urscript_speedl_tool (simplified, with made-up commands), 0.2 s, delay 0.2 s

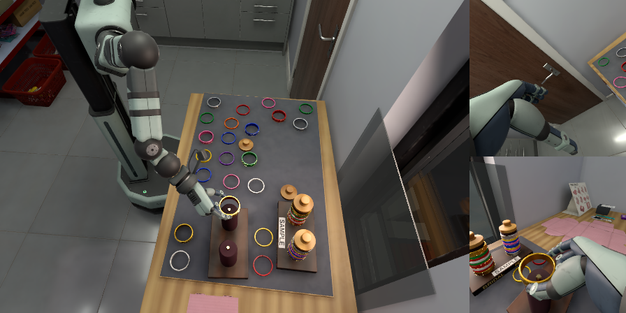R -20 723 320, 72 68 14, 20 -1 -98, 35, tips 12 8 104, 13 73 106, 5 38 53, -9 36 47. L -3 461 1050, 0 100 0, -98 0 -18, 81, tips 13 10 103, 18 -89 104, 3 -89 105, -11 -90 102. Base. Camera 893, 1 83 56, 100 -1 0

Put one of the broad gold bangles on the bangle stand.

right: speedl(in_tool([-0.066, 0.003, 0.056, 0.00, 0.00, 0.00]), a=5)
right: rq_move(194)
right: set_thumb([0.000, 0.000, 0.000])
right: set_index([0.000, 0.000, 0.000])
right: set_middle([0.000, 0.000, 0.000])
right: set_ring([0.000, 0.000, 0.000])
left: speedl(in_tool([0.002, 0.001, 0.000, 0.00, 0.00, 0.00]), a=5)
left: rq_move(0)
left: set_thumb([0.000, 0.000, 0.000])
left: set_index([0.000, 0.000, 0.000])
left: set_middle([0.000, 0.000, 0.000])
left: set_ring([0.000, 0.000, 0.000])
set_base([0.000, 0.000, 0.00])
